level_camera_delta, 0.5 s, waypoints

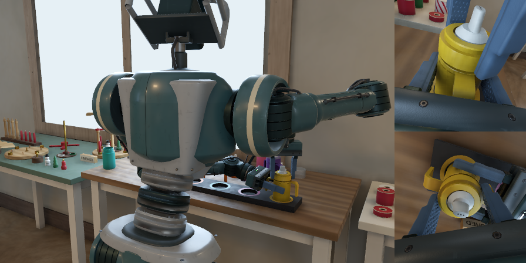R 293 376 1126, -1 100 0, -100 -1 2, 58. L 299 419 1123, 84 20 -51, -52 1 -85, 56. Base. Camera 483, 0 19 98, 100 0 0

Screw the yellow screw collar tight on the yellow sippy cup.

R501501500499623500494 L500500500500500500490
